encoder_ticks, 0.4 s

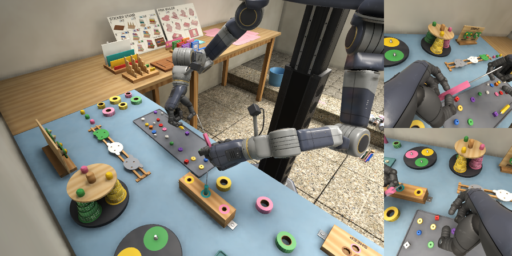R joints 61 42 -75 105 48 -75 46, 482 -139 952, -13 50 -85, 98 -7 -20, 13, tips 17 28 106, 17 67 108, 6 43 74, -10 40 66, -21 40 59. L joints 33 27 -48 86 65 -63 20, 510 4 952, -24 -79 -56, -97 23 9, 1, tips 18 -34 106, 19 -57 109, 7 -45 64, -10 -42 57, -22 -41 52. Torso joints 630. Base. Camera 907 356 1444, -53 -58 -62, -74 67 0
2737,2522,1196,3245,2598,1198,2568,13,17,28,106,17,67,108,6,43,74,-10,40,66,-21,40,59,2428,2359,1498,3025,2791,1332,2272,1,18,-34,106,19,-57,109,7,-45,64,-10,-42,57,-22,-41,52,630,0,0,2048

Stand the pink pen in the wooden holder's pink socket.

2725,2437,1192,3289,2475,1204,2779,13,17,28,106,17,67,108,6,44,73,-10,40,66,-21,40,59,2428,2358,1498,3025,2790,1332,2272,0,18,-37,105,20,-52,106,7,-45,64,-11,-42,57,-21,-41,53,631,0,0,2048
